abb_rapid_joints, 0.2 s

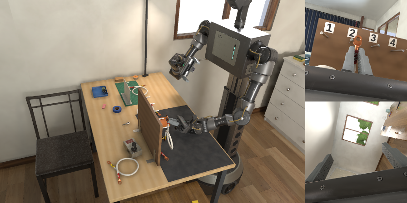R joints 28 8 -31 126 -41 -23 -65, 455 86 1246, 35 93 14, 48 -4 -88, 110. L joints 21 13 -50 67 49 28 -145, 650 169 1016, 85 -17 50, -19 -98 0, 9. Torso joints 856. Base. Camera 1319 1087 1924, -43 -70 -57, -87 50 3
T_ROB_R: MoveAbsJ [27.9,8.5,-30.9,126.3,-40.6,-22.8,-65.5], vmax, fine, tool0;
T_ROB_R: g_MoveTo 110.0;
T_ROB_L: MoveAbsJ [21.0,12.9,-50.1,66.6,48.8,28.2,-145.4], vmax, fine, tool0;
T_ROB_L: g_MoveTo 9.3;
Set_torso [855.7];
Set_base [0.0,0.0,0.0];

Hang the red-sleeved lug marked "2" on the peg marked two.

T_ROB_L: MoveAbsJ [21.4,12.6,-49.6,65.3,48.8,28.9,-144.9], vmax, fine, tool0;
T_ROB_L: g_MoveTo 0.3;
